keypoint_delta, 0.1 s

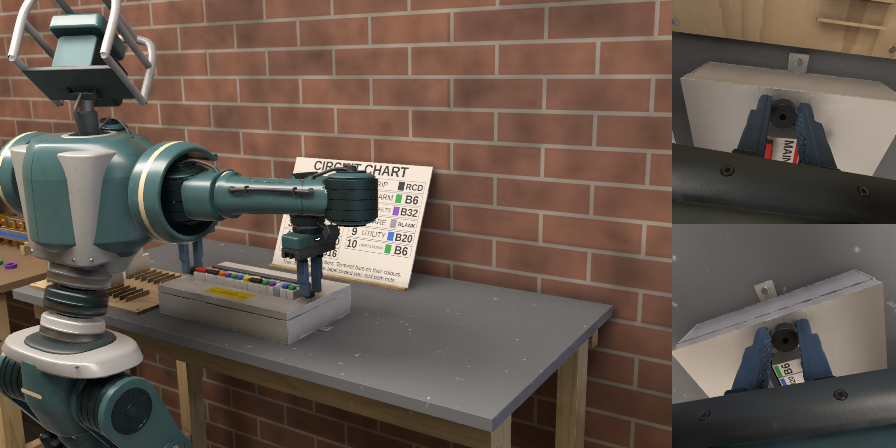R -68 488 1521, 0 100 0, -67 0 -75, 25. L -347 490 1723, 0 100 -1, 67 1 74, 24. Base. Camera 569, -1 23 97, 100 3 0

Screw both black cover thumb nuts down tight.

R498501499506500481495500520 L501500501507500482495500520 B500500500
